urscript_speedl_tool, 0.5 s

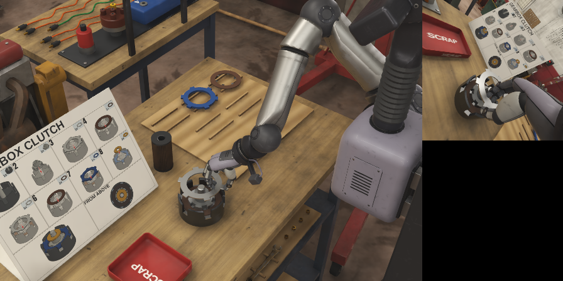R 21 993 932, -2 100 2, -97 -2 25, 18, tips 13 24 104, 20 55 105, 5 55 105, -8 36 47. Base. Camera 1938, 0 67 74, 100 0 0

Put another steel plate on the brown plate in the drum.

speedl(in_tool([0.002, -0.001, 0.047, 0.00, -0.02, -0.02]), a=5)
rq_move(243)
set_thumb([0.000, 0.000, 0.000])
set_index([0.000, 0.000, 0.000])
set_middle([0.000, 0.000, 0.000])
set_ring([0.000, 0.000, 0.000])
set_base([0.000, 0.000, 0.000])
